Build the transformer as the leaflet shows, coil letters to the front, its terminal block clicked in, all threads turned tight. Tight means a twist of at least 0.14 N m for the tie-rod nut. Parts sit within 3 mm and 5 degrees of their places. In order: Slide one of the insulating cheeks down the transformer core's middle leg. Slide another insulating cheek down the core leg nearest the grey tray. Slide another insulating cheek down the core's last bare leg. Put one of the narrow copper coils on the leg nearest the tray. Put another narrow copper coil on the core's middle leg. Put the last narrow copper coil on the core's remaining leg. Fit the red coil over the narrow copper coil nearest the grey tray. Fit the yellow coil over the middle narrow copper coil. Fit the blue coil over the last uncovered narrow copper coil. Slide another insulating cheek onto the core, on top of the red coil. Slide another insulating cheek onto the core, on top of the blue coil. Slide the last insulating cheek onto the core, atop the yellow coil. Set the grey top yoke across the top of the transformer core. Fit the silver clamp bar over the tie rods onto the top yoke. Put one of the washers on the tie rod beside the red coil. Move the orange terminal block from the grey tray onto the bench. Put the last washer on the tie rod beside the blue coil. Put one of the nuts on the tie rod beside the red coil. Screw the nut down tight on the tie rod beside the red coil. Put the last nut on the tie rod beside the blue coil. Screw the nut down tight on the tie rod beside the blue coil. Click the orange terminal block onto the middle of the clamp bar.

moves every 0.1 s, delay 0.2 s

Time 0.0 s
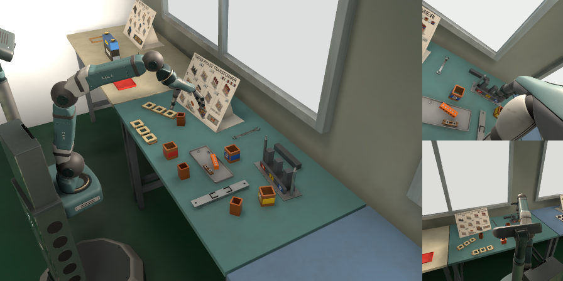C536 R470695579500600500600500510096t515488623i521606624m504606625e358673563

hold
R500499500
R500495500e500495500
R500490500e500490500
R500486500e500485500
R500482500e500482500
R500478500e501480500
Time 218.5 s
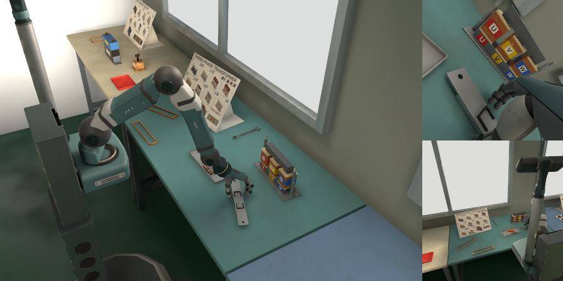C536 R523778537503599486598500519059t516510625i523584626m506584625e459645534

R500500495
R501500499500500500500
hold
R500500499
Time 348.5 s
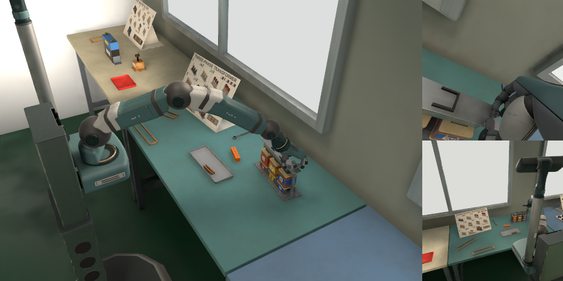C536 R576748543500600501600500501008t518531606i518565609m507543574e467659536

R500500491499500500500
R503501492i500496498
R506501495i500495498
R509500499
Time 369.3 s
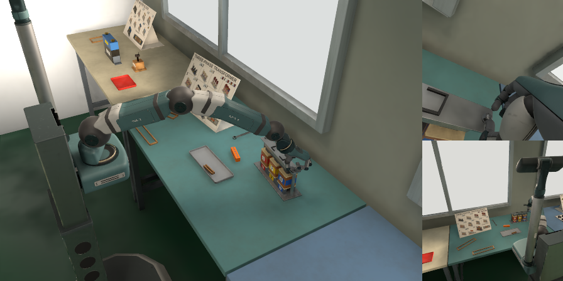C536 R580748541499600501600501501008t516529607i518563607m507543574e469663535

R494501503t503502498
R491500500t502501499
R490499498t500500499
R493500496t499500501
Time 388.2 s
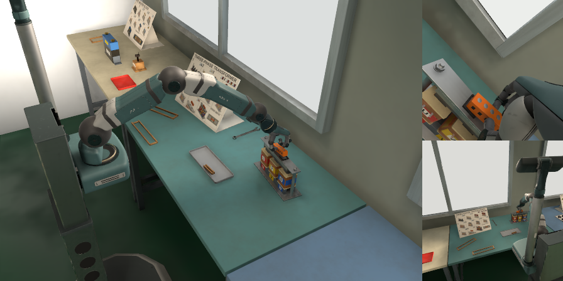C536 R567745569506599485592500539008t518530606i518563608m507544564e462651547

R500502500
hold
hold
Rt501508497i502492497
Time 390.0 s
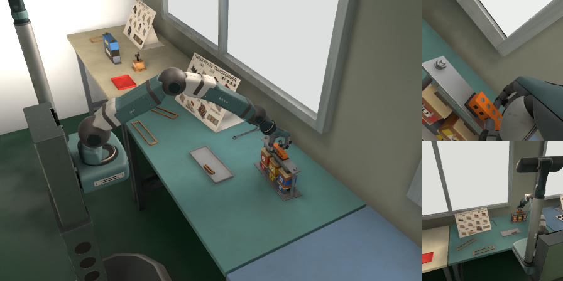C536 R567746569507599486592499538008t517530606i518563608m507545563e463652547

R501518499
R500519499
hold
R501519499
hold
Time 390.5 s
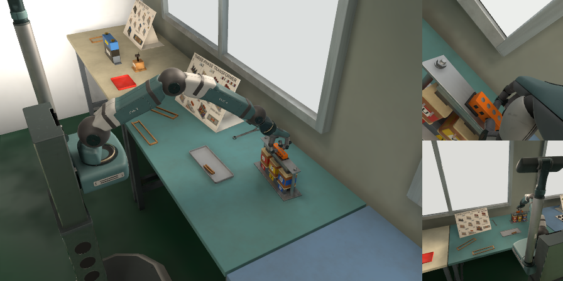C536 R567747569508599486592498538009t517530605i518564607m507545563e463652547

hold
R501515499
R501511499
R501506499
R500502499
R500499499
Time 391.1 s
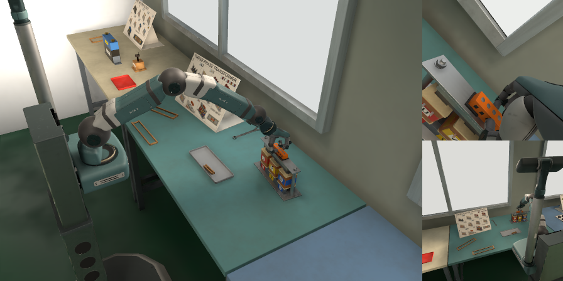C536 R567747569507599486592499538008t517530606i518563607m507545563e463652547

R500495499
hold
hold
R500496499
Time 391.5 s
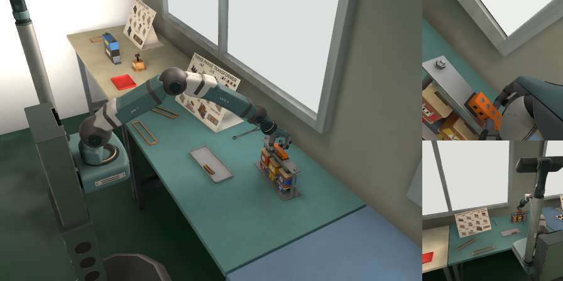C536 R567746569506599485592500538008t517530607i518563608m507545563e462652547

hold
Rt502519490i503483490
R500497499t501507497i501494497
R500499500t499499500i499501500
Rt498496500i497503500
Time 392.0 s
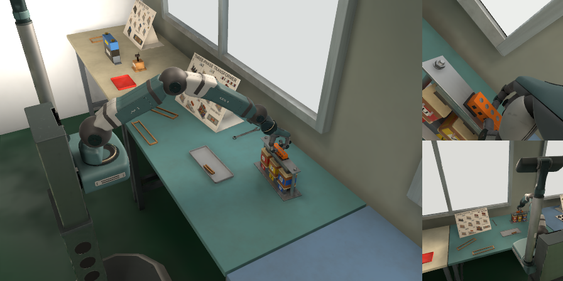C536 R567746568506599486592500538008t519530608i521562609m507545563e462651547

Rt498494500i499506500
Rt499491499i498510499m500499505
Rt499494499i498507499m500498507
Rt500498499i499503499m500499507
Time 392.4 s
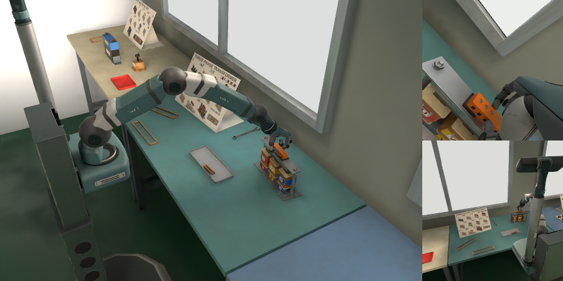C536 R567745569506599486592500538017t517524607i518569609m507544564e462651547

Rm500500506
hold
Rm500500503
R498492496500501501500t499491505i498511507
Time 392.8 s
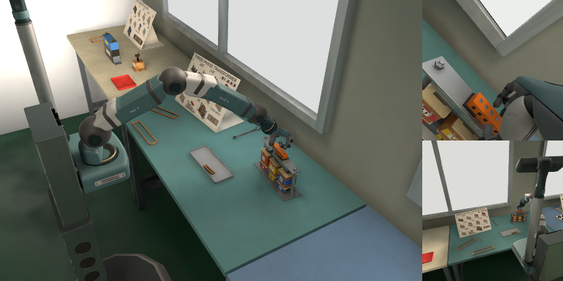C536 R567746569506599486592500538021t517522607i517572608m507543573e462651547

R494478489501503501500t498489508
R488467478503507500500i499510506
R480464464504511501500
R475464455506515502500t500497502
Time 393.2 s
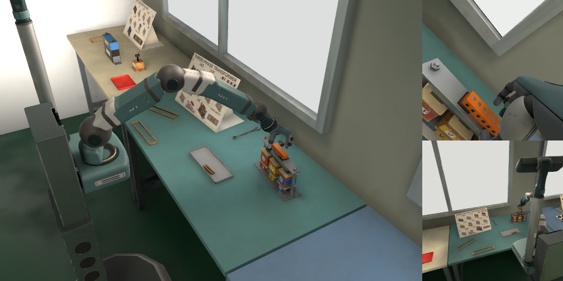C536 R565738564505599487594500533036t515512614i515582615m507543574e458645545

R473465451507517502500
R474468452506516501500
R476471456505514501500
R480476463504512501500
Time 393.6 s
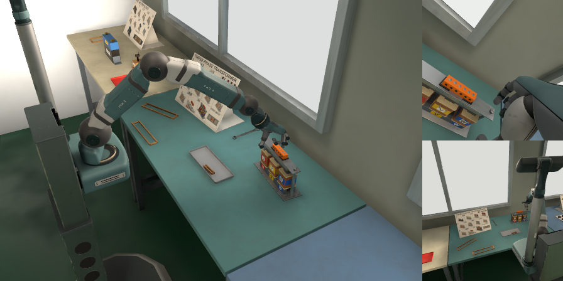C536 R555724547502600495599499513039t515509615i515584616m507543574e449633538

R484481469503509501500
R490487478501506501500
R495494489
hold
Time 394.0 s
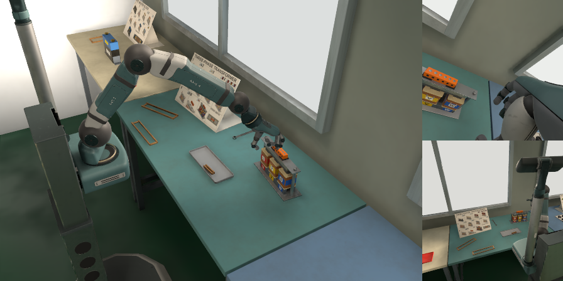C536 R547714533501600500600499497039t515509616i515584616m507543574e438624533

hold
hold
hold
hold
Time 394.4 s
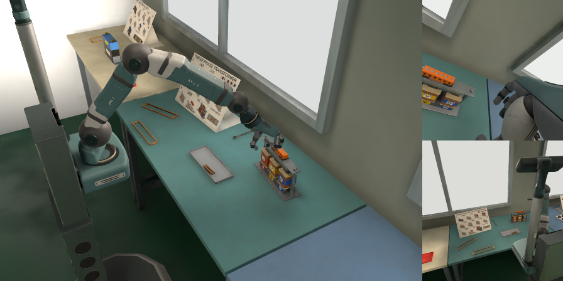C536 R546714532500600500600500496039t515509616i515584616m507543574e437624532

hold
hold
hold
hold
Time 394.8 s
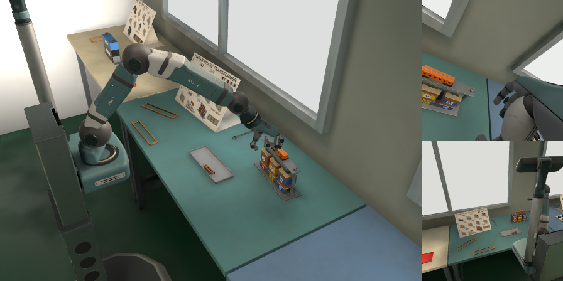C536 R546714531500600500600500496039t515509616i515584616m507543574e437624532

hold
hold
hold
hold
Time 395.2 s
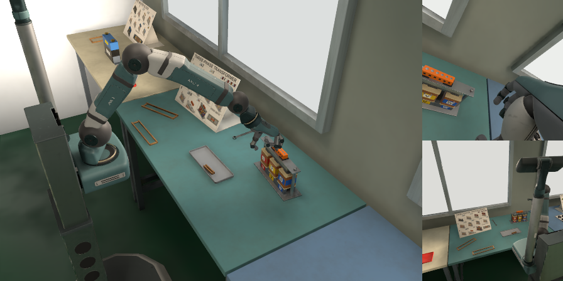C536 R546714531500600500600500496039t515509616i515584616m507543574e437624532

done
